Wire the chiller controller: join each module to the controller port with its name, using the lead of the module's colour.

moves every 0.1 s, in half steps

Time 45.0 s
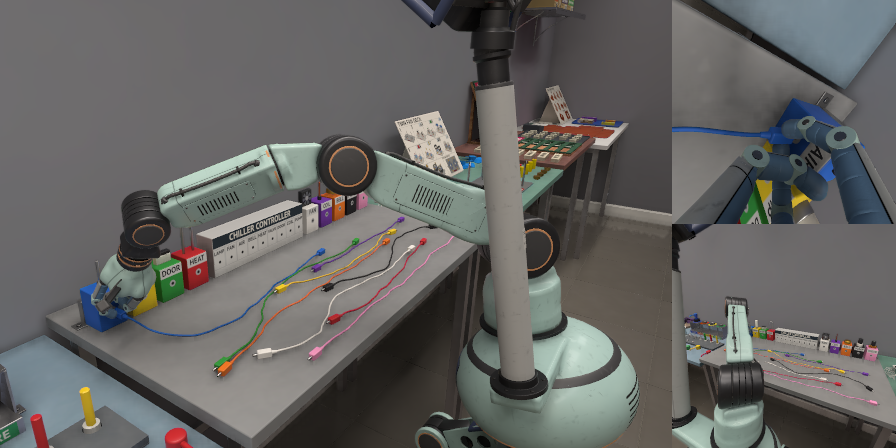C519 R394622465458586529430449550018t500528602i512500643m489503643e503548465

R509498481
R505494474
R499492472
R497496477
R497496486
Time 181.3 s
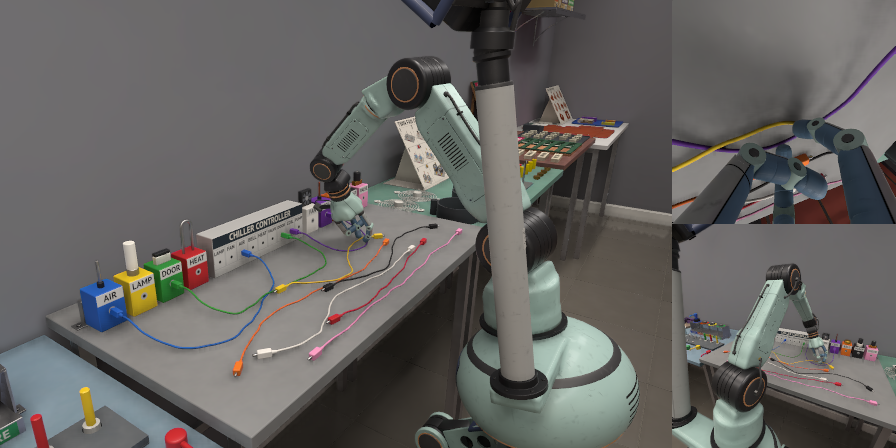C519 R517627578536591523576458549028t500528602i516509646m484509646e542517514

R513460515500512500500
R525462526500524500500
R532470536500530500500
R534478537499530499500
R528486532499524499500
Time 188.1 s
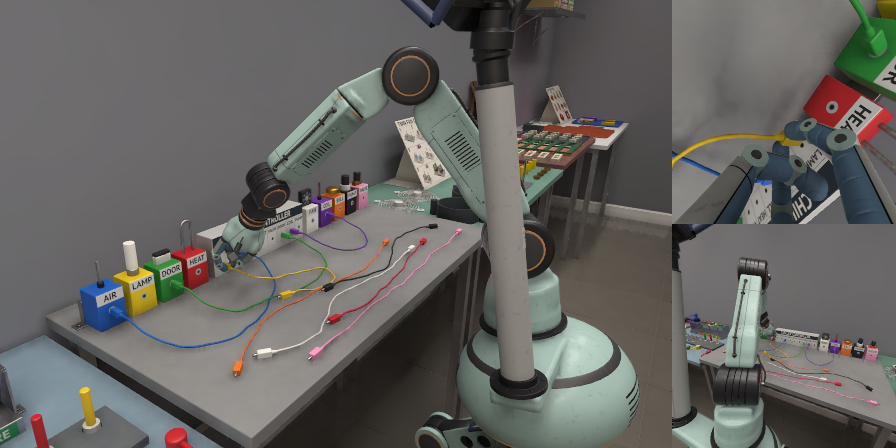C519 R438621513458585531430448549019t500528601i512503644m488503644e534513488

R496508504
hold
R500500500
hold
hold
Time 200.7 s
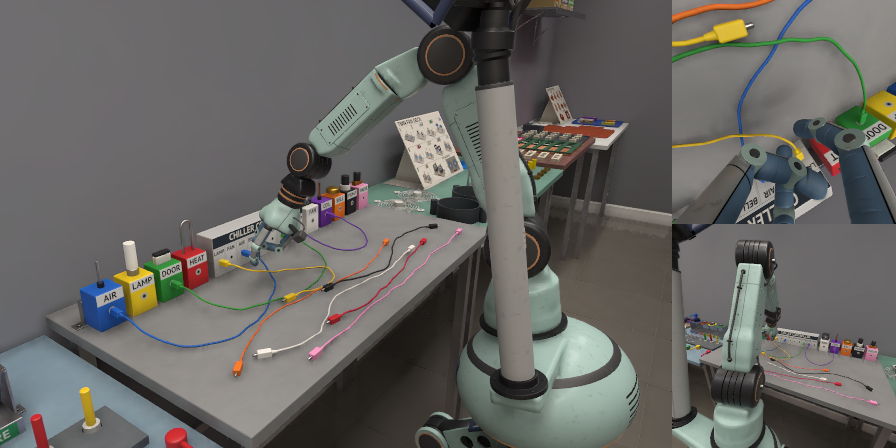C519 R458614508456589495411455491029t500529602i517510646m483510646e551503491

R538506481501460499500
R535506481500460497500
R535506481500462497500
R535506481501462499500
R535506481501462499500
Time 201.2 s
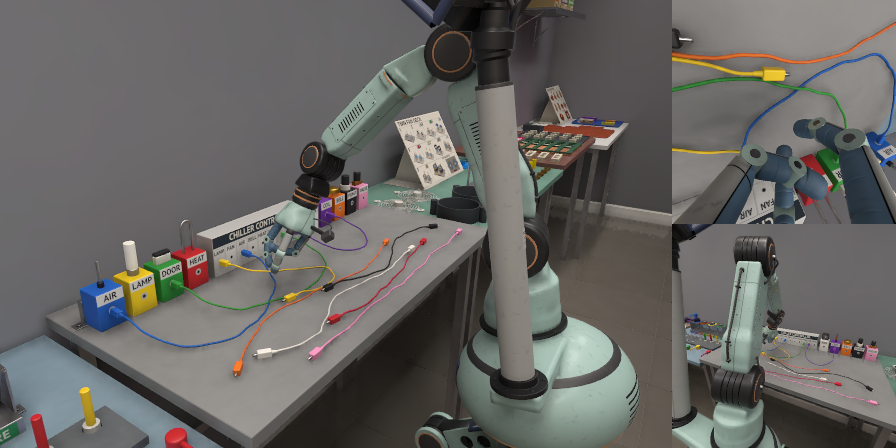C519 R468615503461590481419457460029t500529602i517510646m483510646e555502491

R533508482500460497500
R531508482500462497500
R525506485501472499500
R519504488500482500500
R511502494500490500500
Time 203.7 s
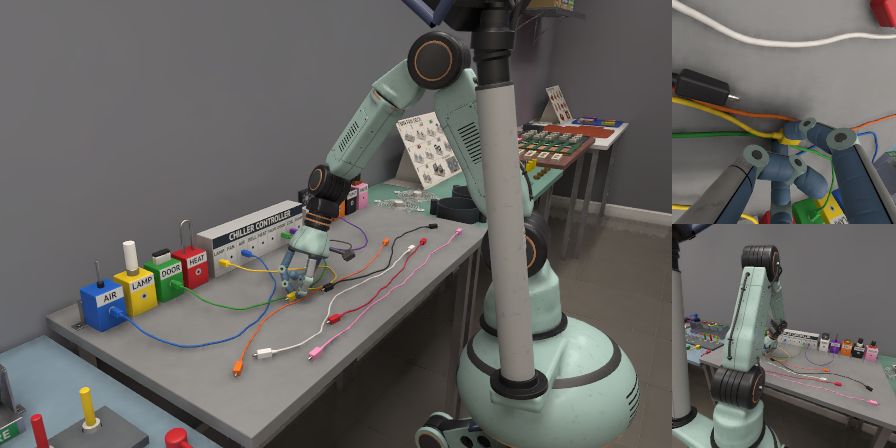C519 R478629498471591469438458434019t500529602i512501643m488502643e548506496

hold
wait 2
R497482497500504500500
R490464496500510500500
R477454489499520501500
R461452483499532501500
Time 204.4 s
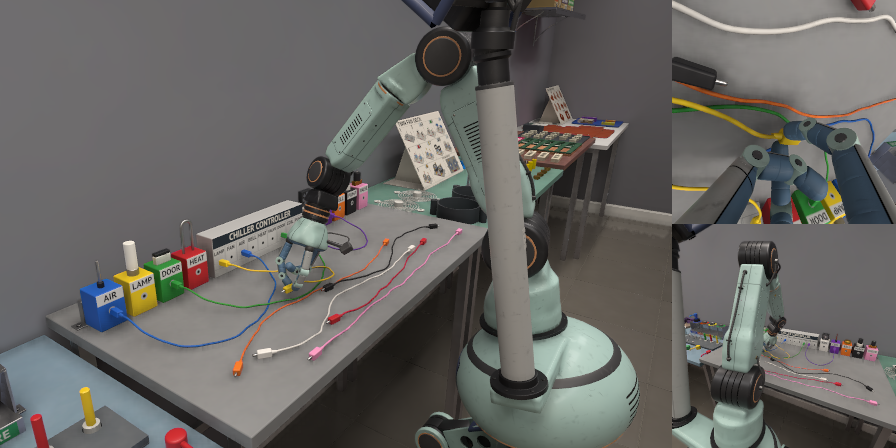C519 R475623497468590471433457439019t500528602i512502643m488502643e552503493

R447460480499538501500
R436470478497538503500
R433482475499538504500
R430488475499540504500
R430492475497540503500
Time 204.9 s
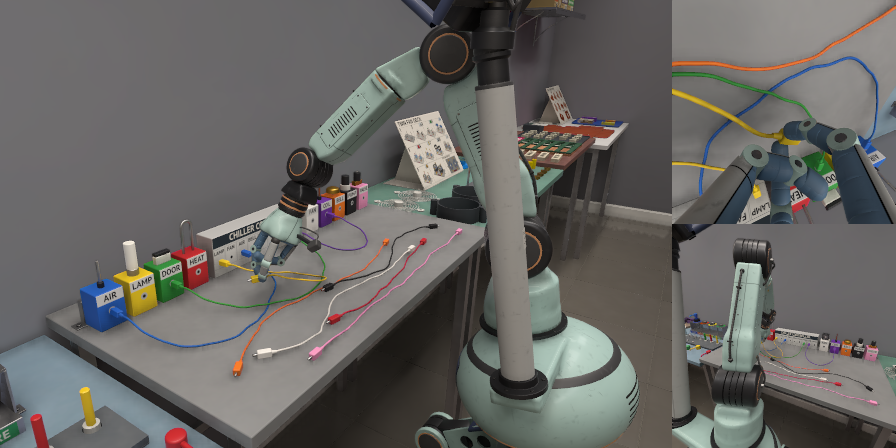C519 R461616492459590482418455464019t500528601i512502643m488502643e550503489

R430494475499540501500
R430494472500540503500
R430496469499540504500
R431496468499540504500
R431494468499540504500
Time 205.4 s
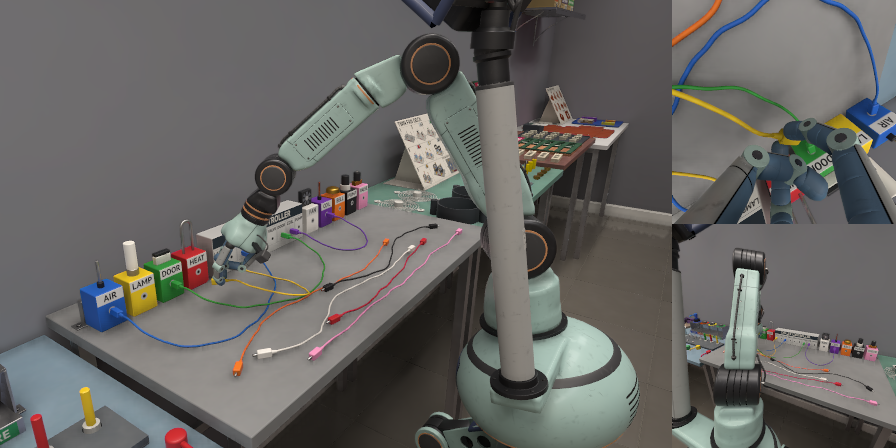C519 R439614484453588499412453499019t500528602i512502643m488502643e540508485

R431494465500542506500
R434494462502542504500
R437494456500540503500
R438494452500540503500
R438502455502540504500
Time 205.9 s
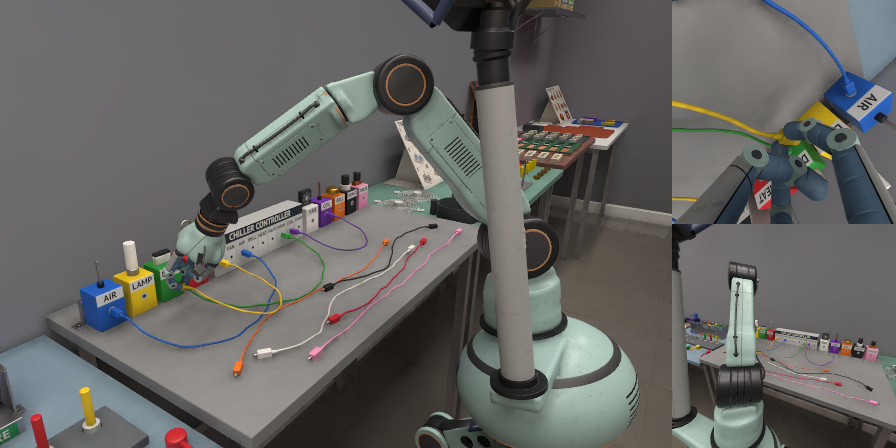C519 R421613474454587517418451531019t500528601i511502643m488502643e526517477

R438514461502538504500
R443530479500530503500
R452540499500520503500
R469534509500510503500
R485520507
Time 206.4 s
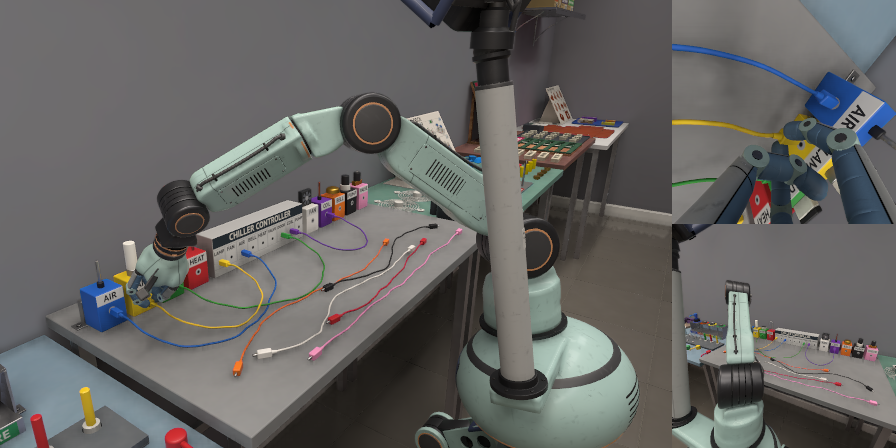C519 R408620470458586529429449549019t500528602i512502643m488502643e512532470

R496508504
hold
hold
hold
R503502511501500501500
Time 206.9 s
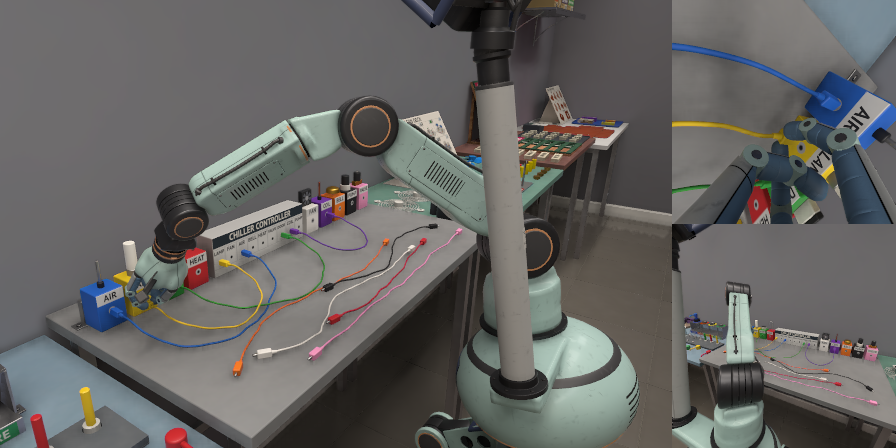C519 R407621470458586529429449549019t500528601i512502643m488502643e512532470

R505504521
R505504527501500501500
R504502525503500503500
R498500517
R493500510
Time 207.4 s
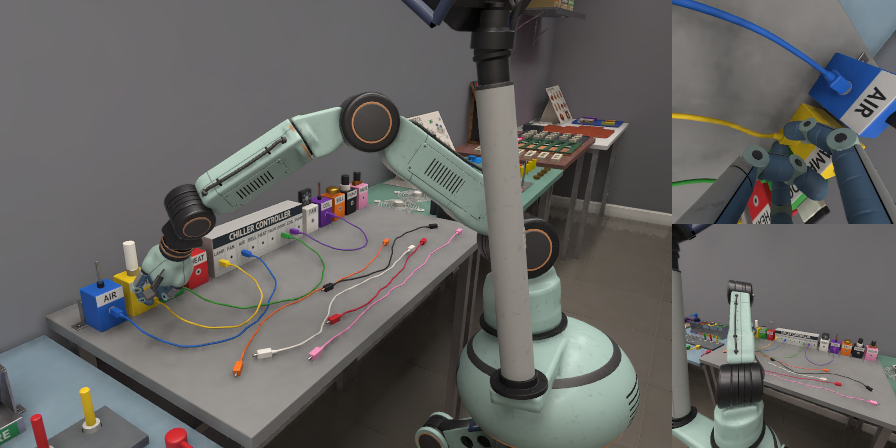C519 R408622476456585530430447548019t500528602i512502643m488502643e513531472

R490502507
R492500506
R492500506
R492502506
R492502506
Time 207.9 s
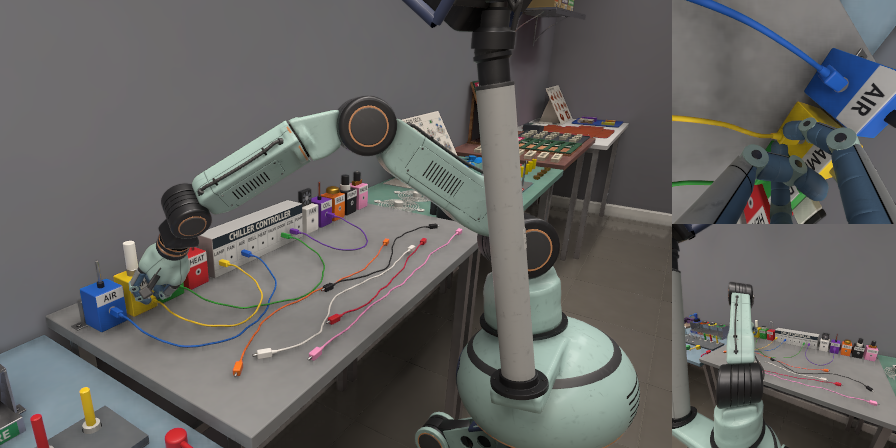C519 R406622477456585530430447548019t500528601i512501643m489501643e511533472

R490502507
hold
R497500503
R499500501
R500500500
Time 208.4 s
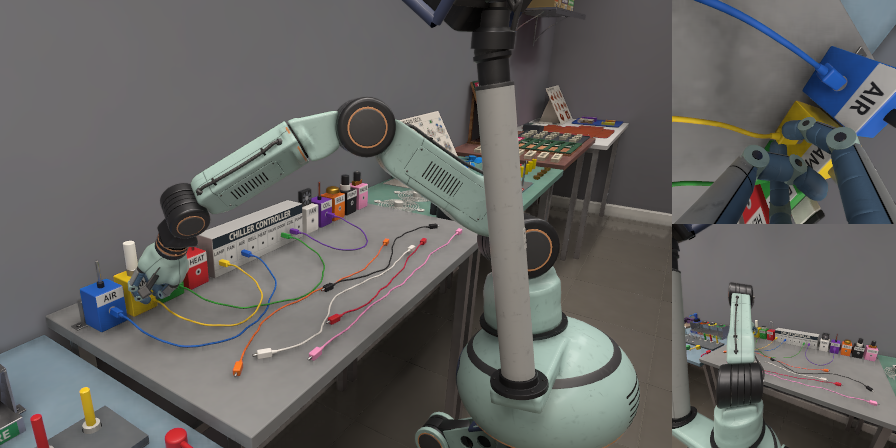C519 R406622478456585530430447548018t500528602i512500642m489500642e511533473

hold
hold
Ri499503498m501503498
Ri508505499m492505499
hold
Rt500500501i508505498m492505498
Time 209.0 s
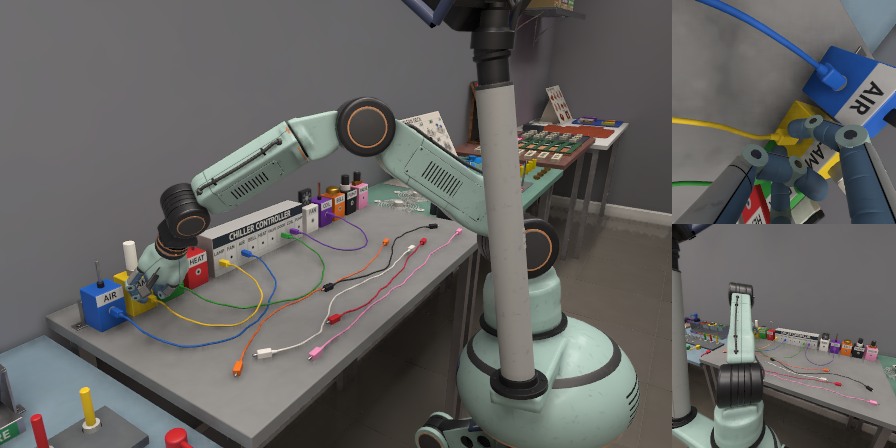C519 R405622478456585530430447548027t500528601i518504641m483504641e511533473

Ri506505501m493505501
Ri501504504m499504504
Ri496502503m505502503
Rt500500499i495501503m506501503
Rt500499498i496501502m503501503
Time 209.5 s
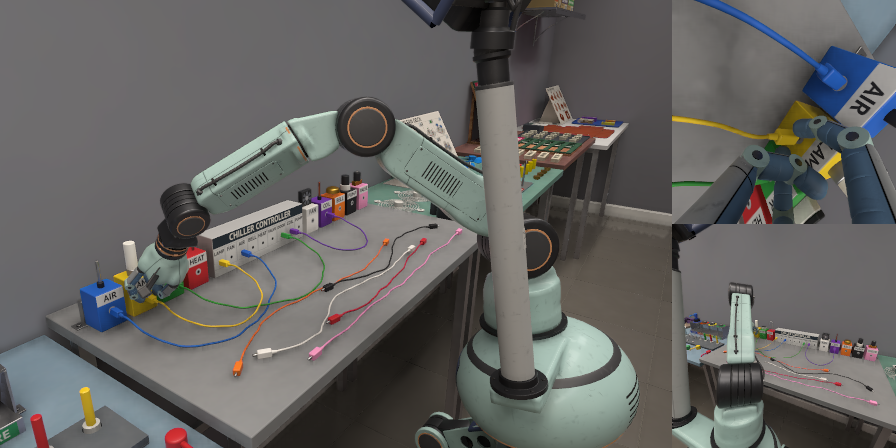C519 R405622478456585530430447548029t500528602i518508644m483508644e511533473

hold
Rm500501502
Ri500500501
R501502499t500501501
R510502495498500496500
R518504490496500493500t500501502
R522504488494500492500
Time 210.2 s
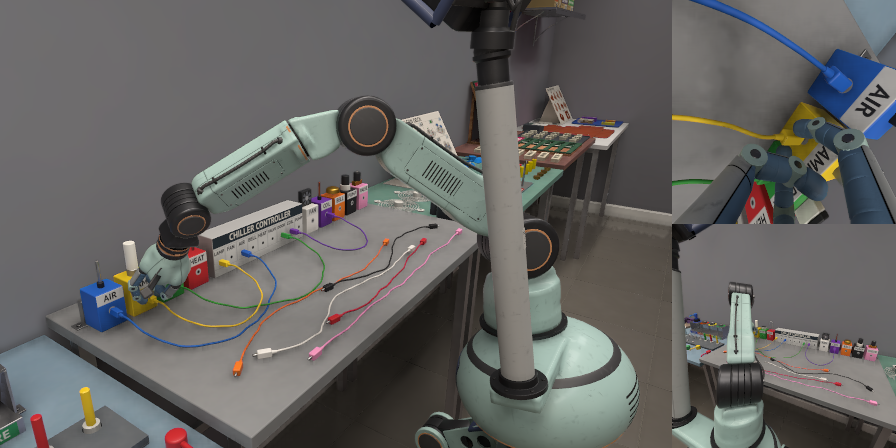C519 R407622477458586529429449549029t500528602i517510647m483510647e512532472

R522506488494500492500
R514504491
hold
hold
hold
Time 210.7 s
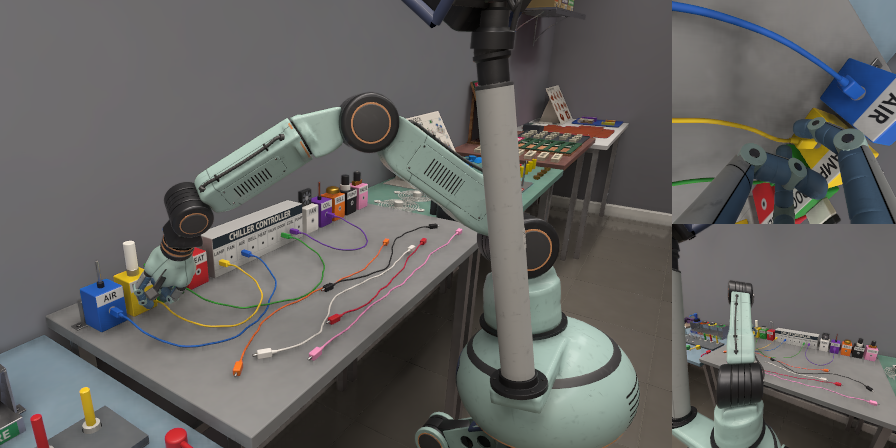C519 R411623475461588527427453550029t500529603i517510647m483510647e513531472

Ri492495500m508495500
hold
hold
hold
hold
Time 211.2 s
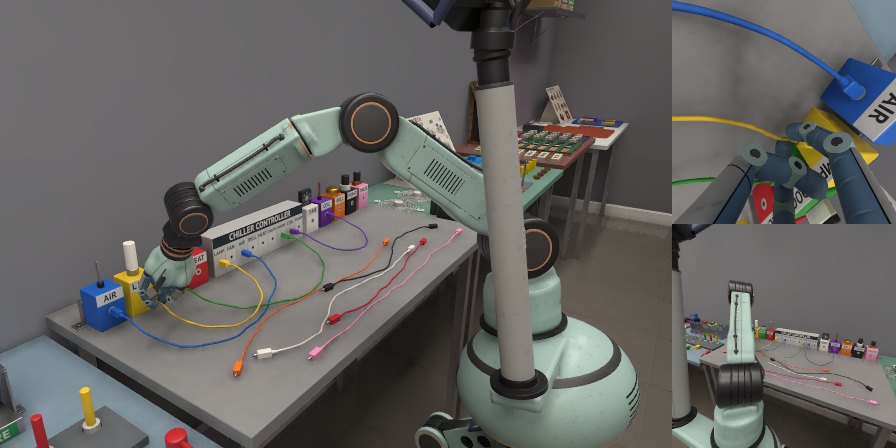C519 R411623475461588527427453550018t500529603i510505647m490505647e513531472

Ri499500500
hold
Ri498500500
Ri497500499
hold
Ri496500498m502500499
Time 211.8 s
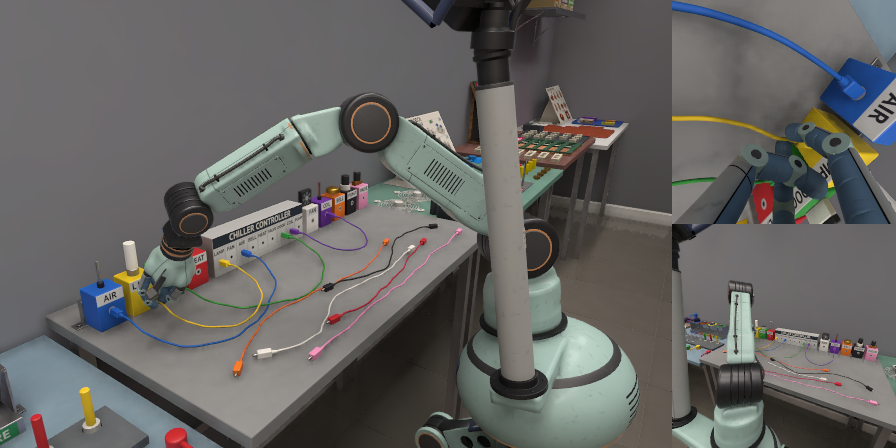C519 R411623475461588527427453550018t500529603i509505647m490505647e513531472

Rm503499499
Rt500499498m505499498
R496500504i496500498m506499498
R492500509m507498497
R490498510m507499497
R488498510i496503499m507502498
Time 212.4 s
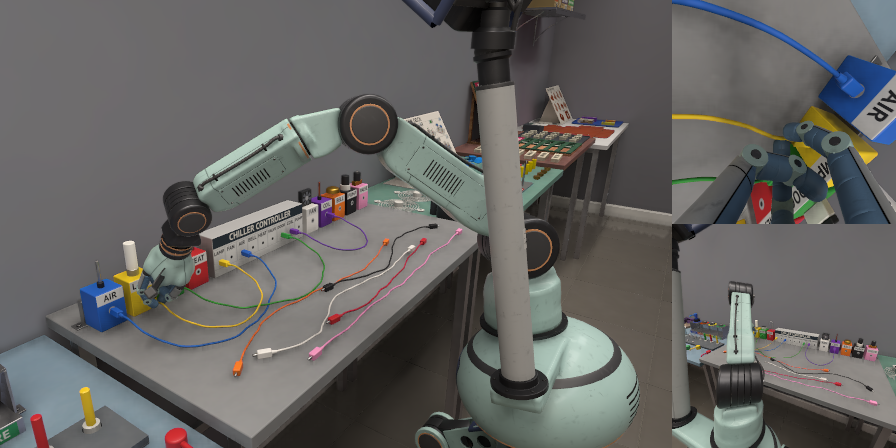C519 R410623476462588527427453550015t500528601i509502646m491502646e512532473

R490500507t500500501i496506500m507506499
hold
Ri499508502m499506501
Rt500501501i498511502m499508501
Ri489504496m509500494
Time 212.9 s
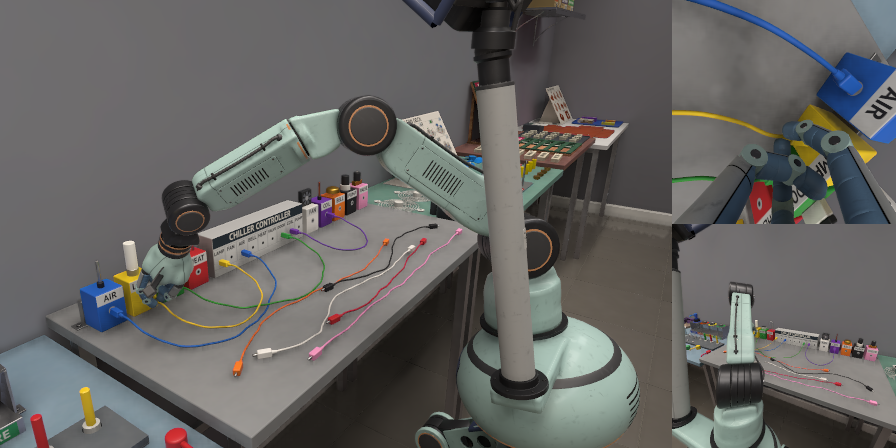C519 R409623477462588527427453550015t500528602i510501646m491503646e512532473

Rt500500499i483499490m515496491
hold
Ri486500493m514498493
Ri488502495
hold
Ri489503496
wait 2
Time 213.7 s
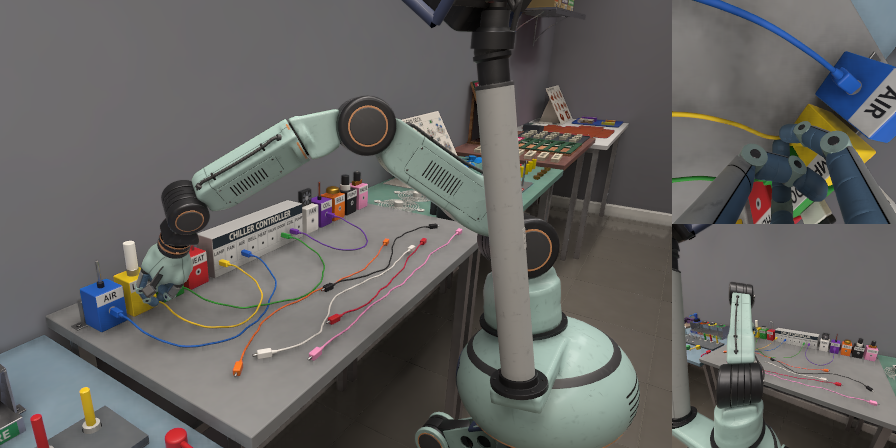C519 R409623477462588527427453550013t500528601i507500644m491502645e512533473

hold
R494498497
R490496496
R486496500
R482498508
R482500513
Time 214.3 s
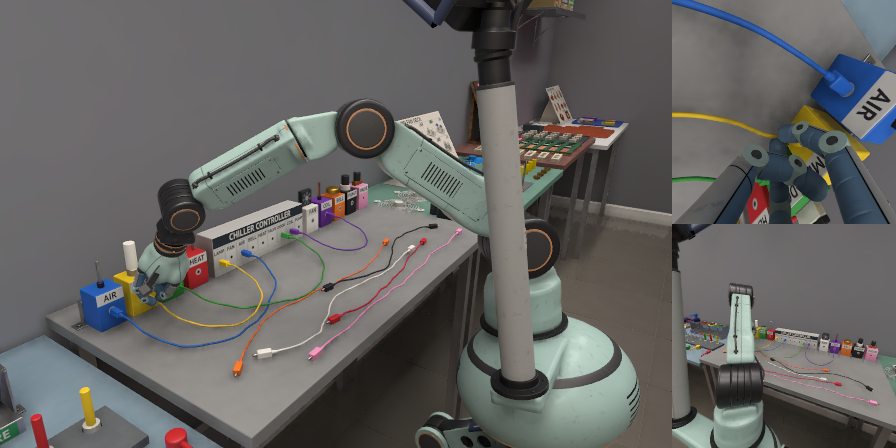C519 R407622477462588527427453550013t500528601i506498643m491498644e510534473

R482502513
Rm513504495
Rt500500501i490508498m513506496
R490504507i490509499m512507497
hold
Ri491510499
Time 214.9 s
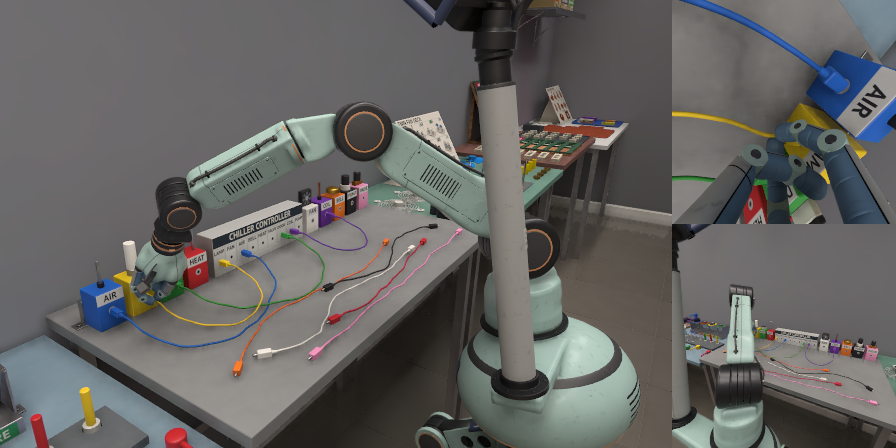C519 R406622477462588527427453550015t500528602i506495642m491495643e510535473

R497504503
R501504499
R505504494
R508502491
R505502494t500500499
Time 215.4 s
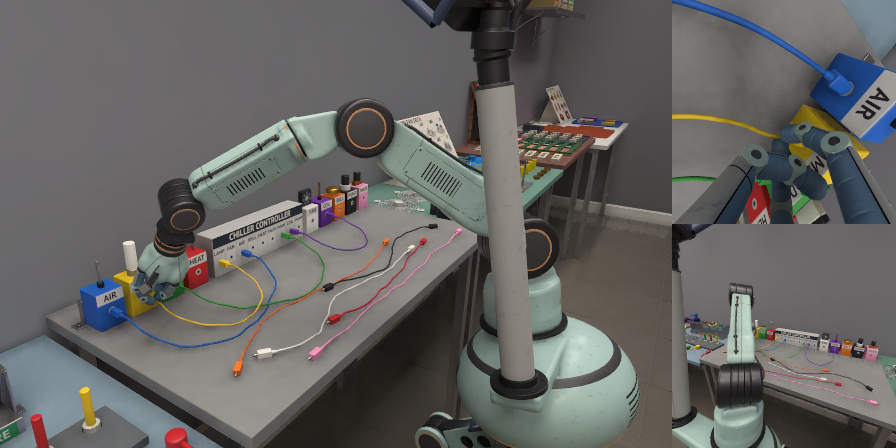C519 R407622476462588527427453550013t500528602i507502644m491501645e511533473

Ri490502496m512499494
R500500500t500500501i490500495
Rm513497493
Ri508504499m494504499
Ri508505499m492505499
Rt500500498i508505499
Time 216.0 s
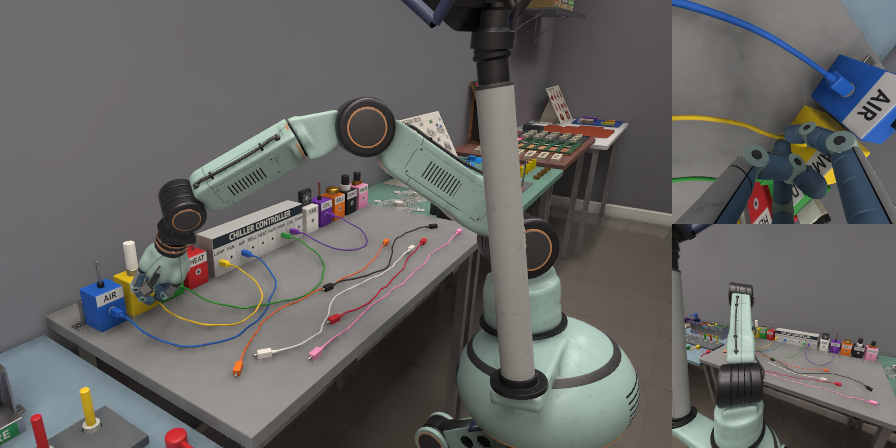C519 R408622476461588527427453550016t500528603i508504643m490503644e511533473

Ri510506501m492505499
Ri505503502m494504501
Ri502501502m498502502
Ri499500502
Rt500500501m502500502
Ri499500501m502500501
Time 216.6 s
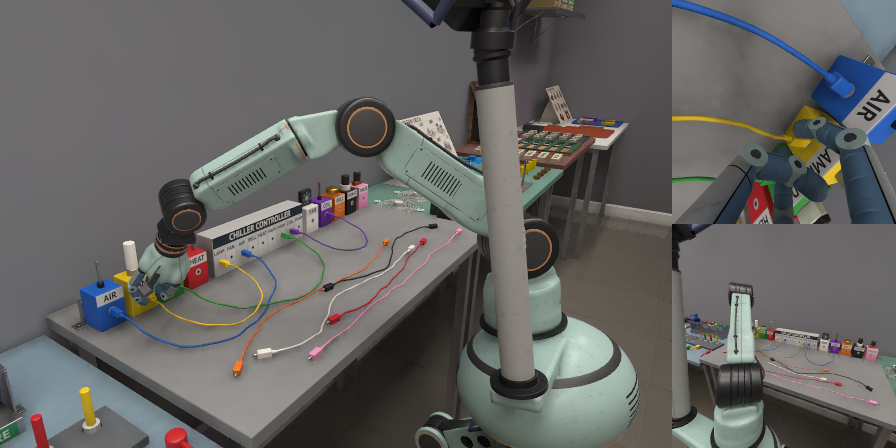C519 R408622476461588527427453550029t500528601i517509646m482509646e511533473

Rt500500502
hold
hold
R504484496500498500500
R510468493500494500500
R519462488500482500500
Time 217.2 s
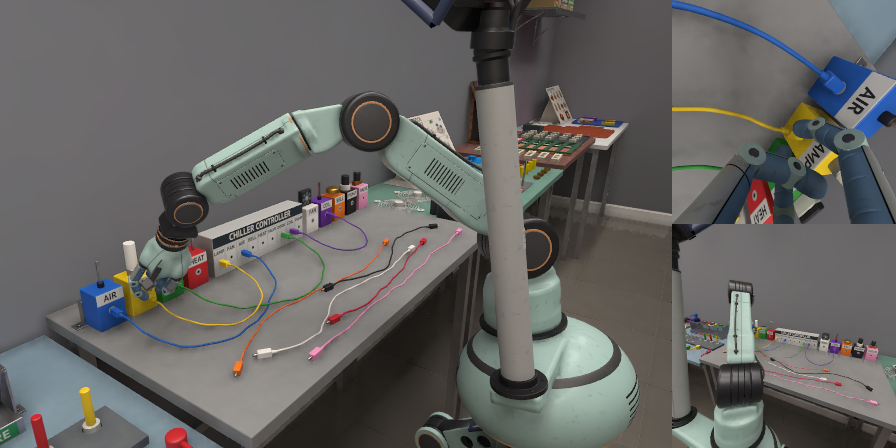C519 R409618475460588525425453547029t500528603i517509646m483509647e513531473

R527468487499470499500
R531476482499464499500
R529484481499464499500
R531490479500464500500
R531494479500462500500
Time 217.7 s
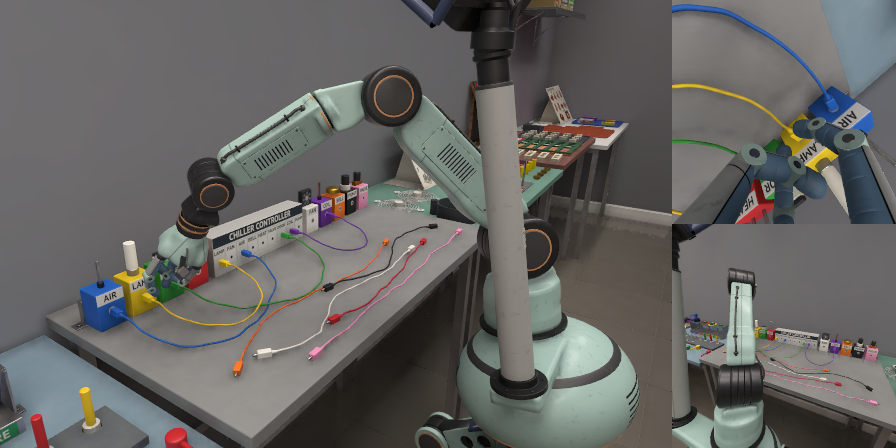C519 R417613469455588511414453520029t500528603i517509646m483509647e522520476

R532498478500462497500
R532500478500464497500
R529500478499464499500
R529502478499462499500
R529502478501462499500
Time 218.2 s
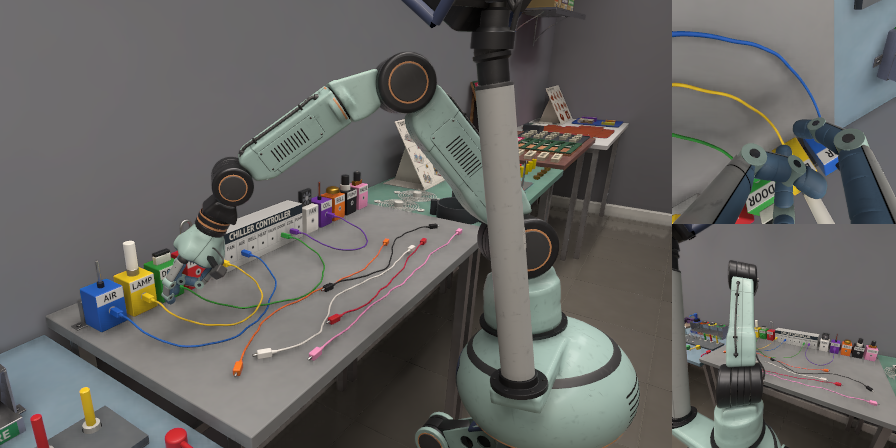C519 R425613463455589495412455490028t500528603i517509646m483509647e528515478

R529502478501462499500
R529502478499462499500
R529502478499464499500
R529502478501464499500
R528502477501462499500
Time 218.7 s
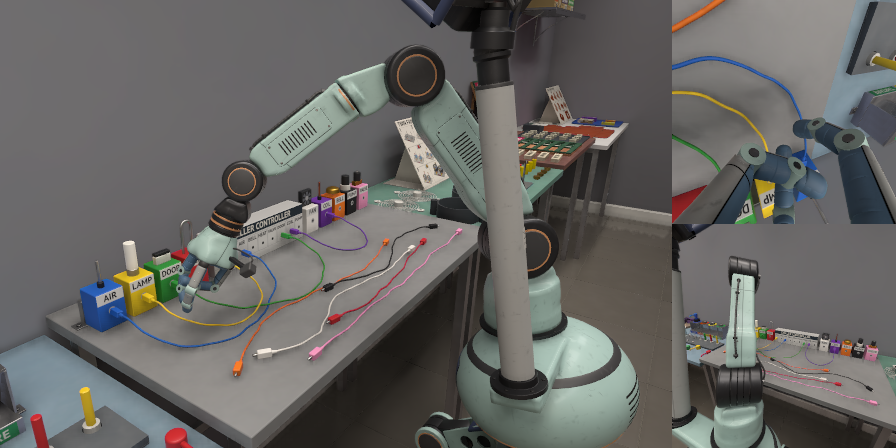C519 R433613456460589481420455460028t500528603i517509646m483509647e532512479

R528502477500462497500
R526502478499462499500
R526502478500462500500
R528502477501462499500
R528502477501462499500
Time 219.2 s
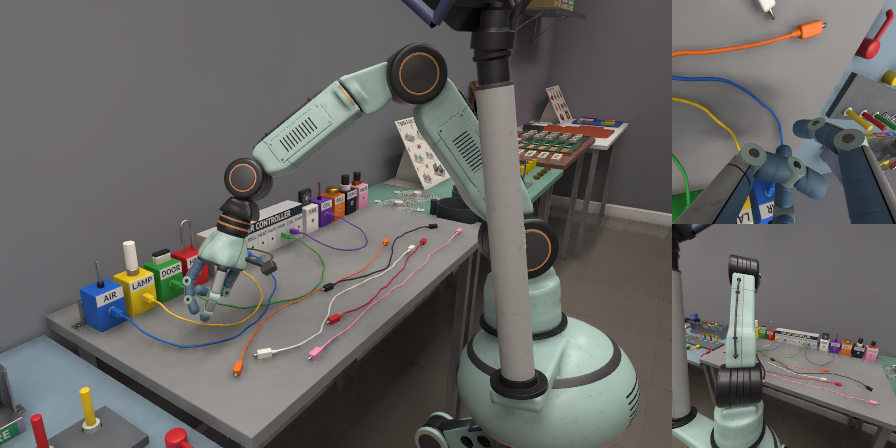C519 R441614450470590468438456435029t500528603i517509646m483509647e533511480

R525504477500464500500
R525504477500464500500
R528504477501462499500
R526504475501462499500
R526504475501464499500
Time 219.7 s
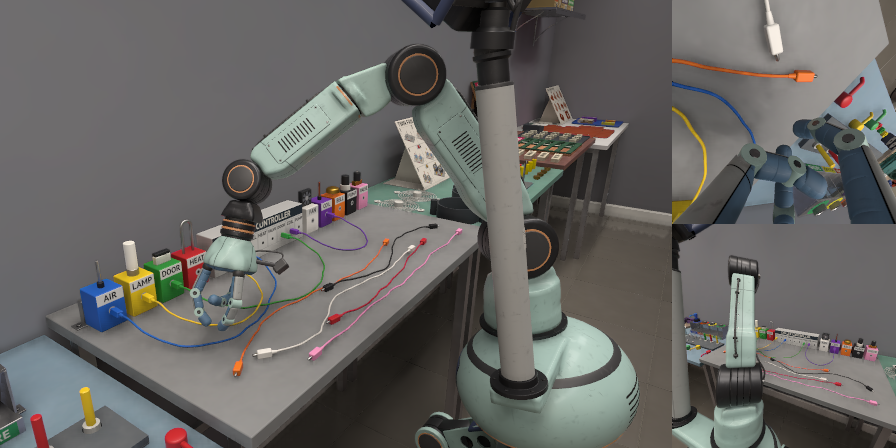C519 R449615443483590461464457417028t500528603i517509646m483509647e533512479

R526506475501464499500
R525508477500464500500
R523508475500464500500
R523506475500464500500
R519506480501472499500
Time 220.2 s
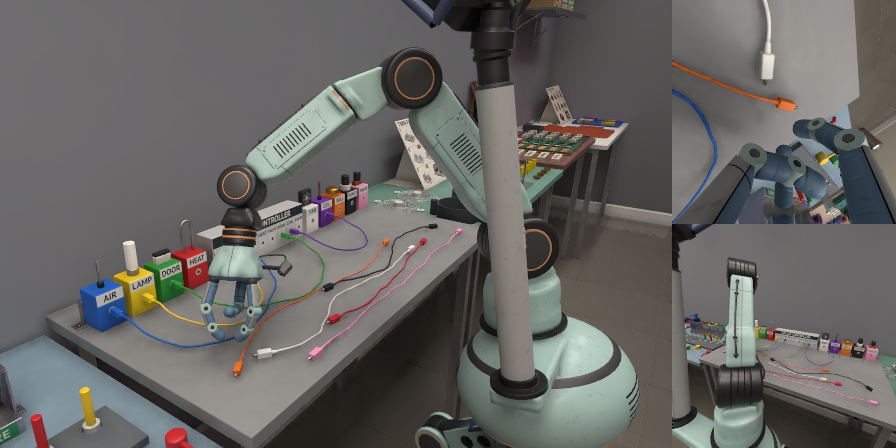C519 R456616436496591458493458410028t500528603i517509646m483509647e531513478

R515506484501482499500
R508504491500492500500
hold
hold
hold
R502518504
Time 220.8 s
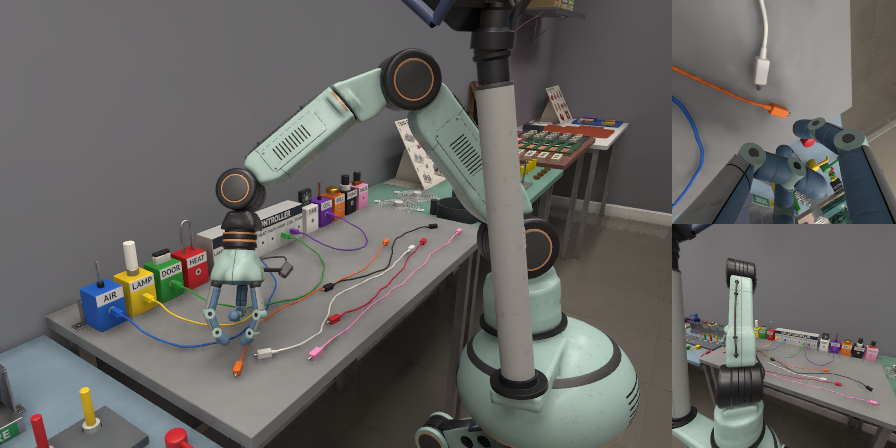C519 R457617435499591458498458409028t500528603i517509646m483509647e530514477

R504536507499502499500
R504546507499504499500
R503548506
R502540504500502500500
R499524501
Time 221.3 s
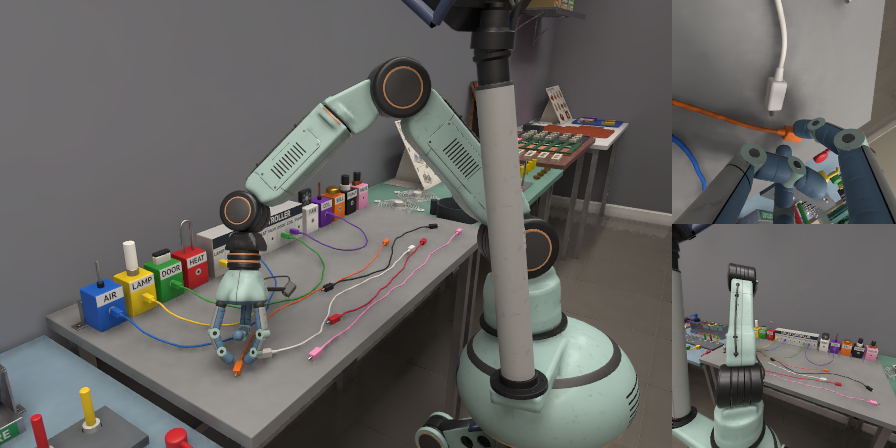C519 R458628436499590457496457410029t500528603i517509646m483509647e526517477

R500512500
hold
hold
hold
Ri492495501m508495500
Ri483490490m517490490
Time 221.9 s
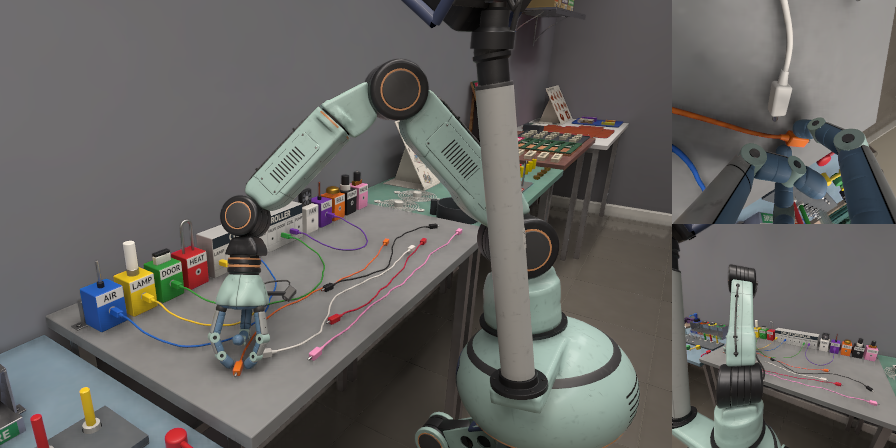C519 R458630436498590457496457410027t500528603i516509647m484509647e525518477

Ri483490490m517490490
Ri483491489m518491489
Ri481495489m520496489
Ri479499488m522500488
R500500500
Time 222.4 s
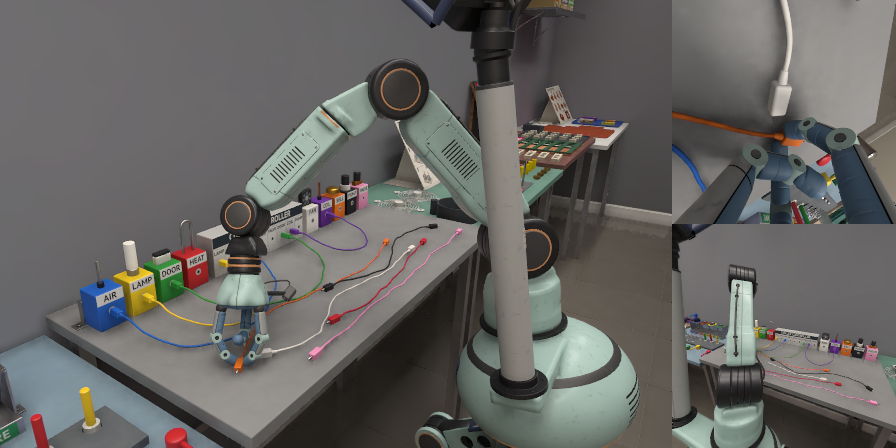C519 R458630436498590457496457410018t500528603i512501644m489501643e525518477

Rt500500499
hold
Rm520499489
hold
hold
R500482503500504500500
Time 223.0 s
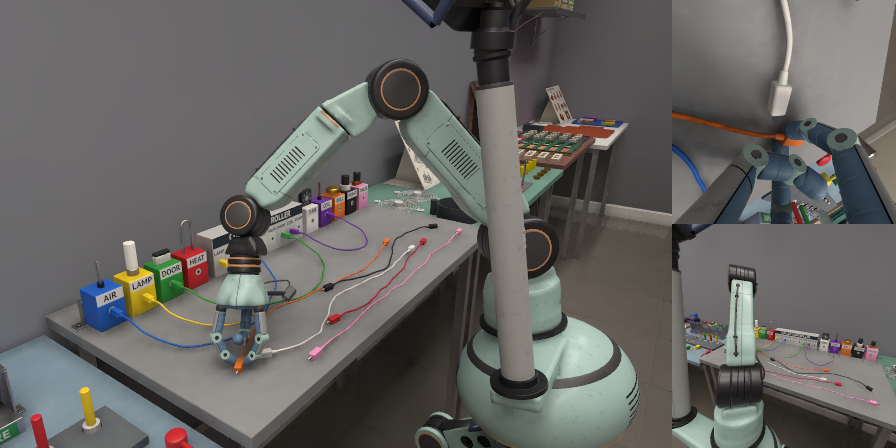C519 R458629436498590457495457410018t500528602i512502644m489502643e525518477

R499464510500510500500
R499454524500522500500
R497454538497532500500
R491460550497538500500
R489470558500538500500
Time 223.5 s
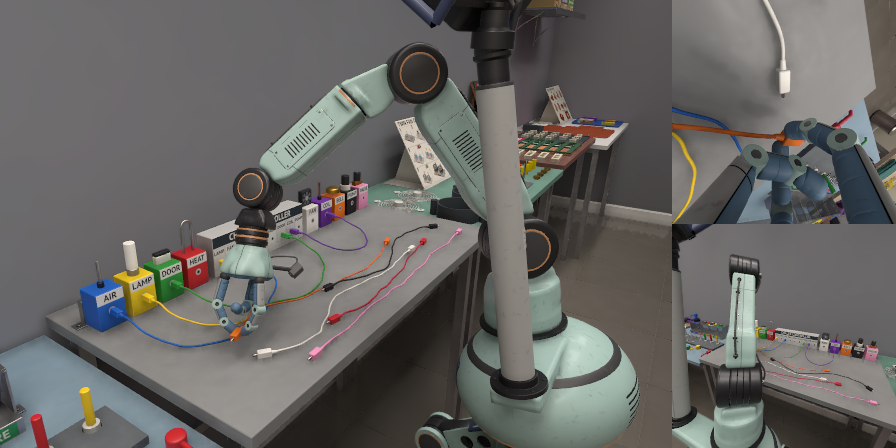C519 R456618446487590458473456414019t500528602i512502644m489502643e534511481

R488480560500538500500
R488486563499538501500
R485492563499538501500
R486494564499538501500
R486496561499538501500
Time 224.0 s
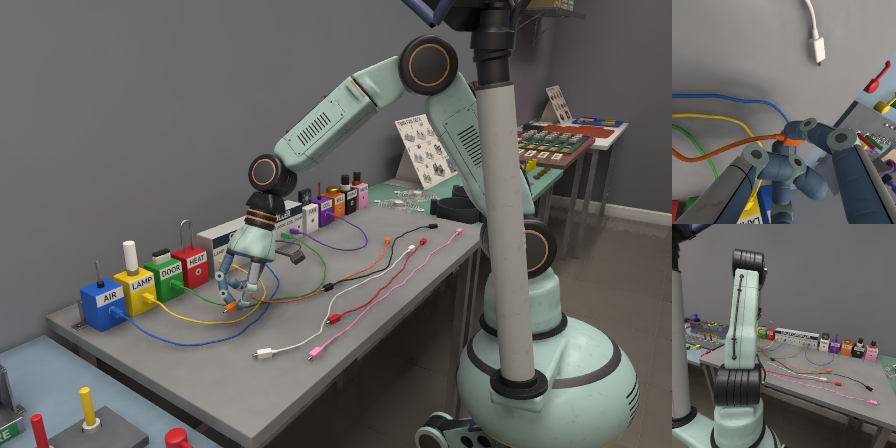C519 R452615463472589464445455430018t500528602i512502644m489502643e540508485

R486496564499538501500
R488498563500538500500
R490498563500538500500
R493496562499538501500
R496496565500538503500
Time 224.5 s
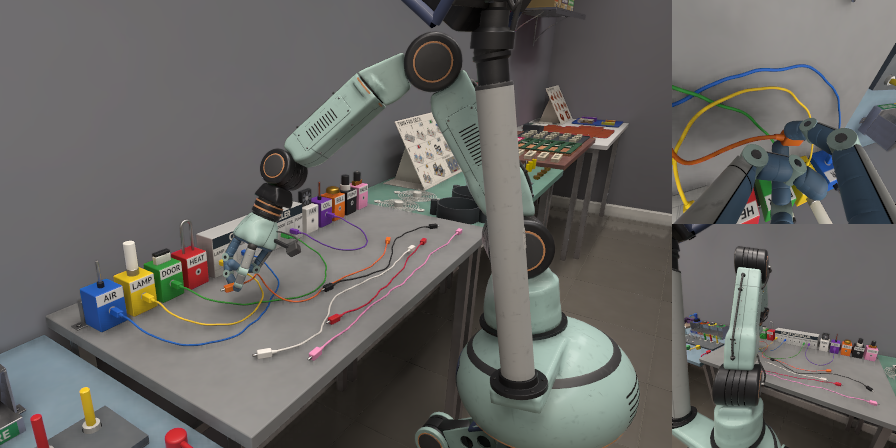C519 R449614480460588475424453454019t500528602i512502644m489502643e543507488

R499496565501538501500
R502498562500538500500
R505498562499540501500
R506496563500540503500
R512496563501538501500
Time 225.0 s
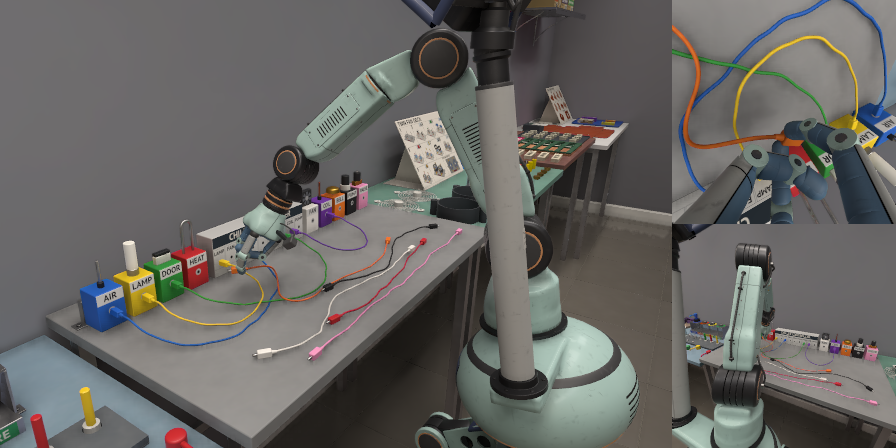C519 R450613498453588491414452484018t500528602i512502644m489502643e547505490

R513496562501538501500
R514498560501538501500
R517498560501538501500
R520498560501538501500
R520498560500538503500
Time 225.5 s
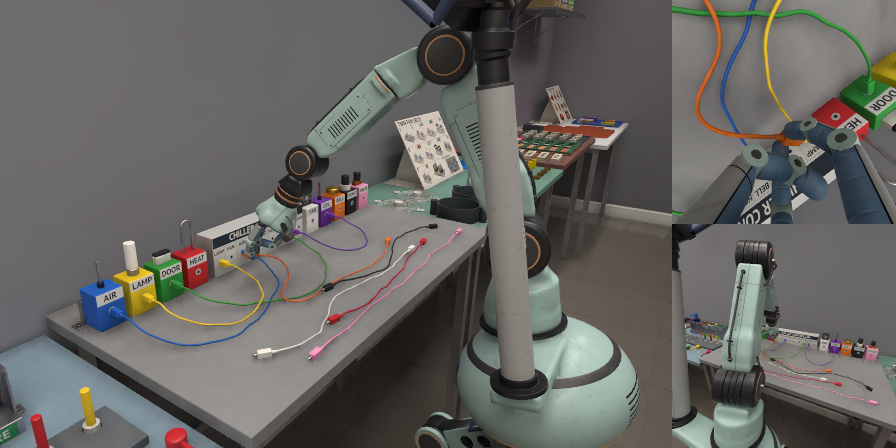C519 R455612515451587508414451515018t500528602i512502644m489502643e550504491

R517502563500540503500
R514506563500540500500
R509510561500540500500
R504516559501538501500
R492528553501530501500
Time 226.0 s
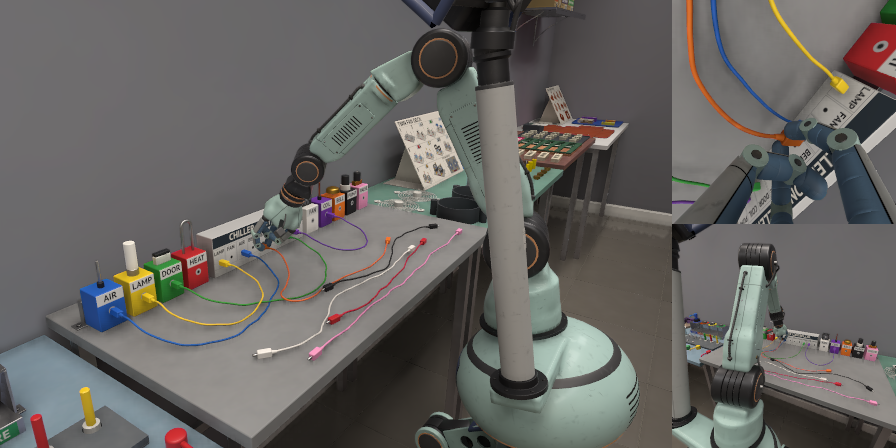C519 R457615532456586525425450543018t500528602i512502644m489502643e549505493

R483536542501522501500
R484530526
R488518513
R496508504
hold
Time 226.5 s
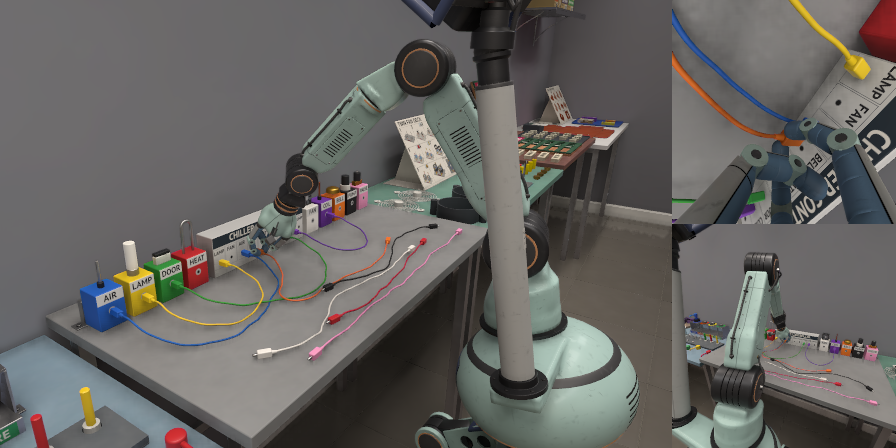C519 R454621537457586528429449548018t500528602i512502644m489502643e542509496

R500500500
R500500500500502500500
hold
hold
R503502511501498501500
